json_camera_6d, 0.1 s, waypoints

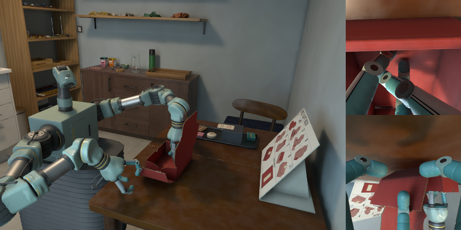R -151 254 972, 58 58 57, -10 -65 76, 46, tips 0 -31 133, 27 15 133, -26 16 133. L 19 194 1209, -3 94 34, 99 0 10, 30, tips 0 -34 130, 13 -12 155, -16 -8 156. Base. Camera 620, 4 -94 -34
{"right": {"position": [-0.151, 0.254, 0.972], "rotation": [-0.807, 0.499, 0.316, -0.104, -0.647, 0.756], "gripper": 0.046, "thumb": [0.000, -0.031, 0.133], "index": [0.027, 0.015, 0.133], "middle": [-0.026, 0.016, 0.133]}, "left": {"position": [0.019, 0.194, 1.209], "rotation": [-0.099, -0.340, 0.935, 0.995, -0.002, 0.104], "gripper": 0.030, "thumb": [0.000, -0.034, 0.130], "index": [0.013, -0.012, 0.155], "middle": [-0.016, -0.008, 0.156]}, "base": [0.000, 0.000, 0.000]}

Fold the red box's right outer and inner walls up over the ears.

{"right": {"position": [-0.150, 0.254, 0.972], "rotation": [-0.809, 0.496, 0.316, -0.102, -0.648, 0.754], "gripper": 0.045, "thumb": [0.000, -0.030, 0.132], "index": [0.026, 0.015, 0.133], "middle": [-0.026, 0.015, 0.133]}, "left": {"position": [0.018, 0.208, 1.217], "rotation": [-0.105, -0.343, 0.933, 0.994, -0.003, 0.110], "gripper": 0.038, "thumb": [0.000, -0.034, 0.130], "index": [0.023, -0.020, 0.158], "middle": [-0.014, -0.009, 0.155]}, "base": [0.000, 0.000, 0.000]}
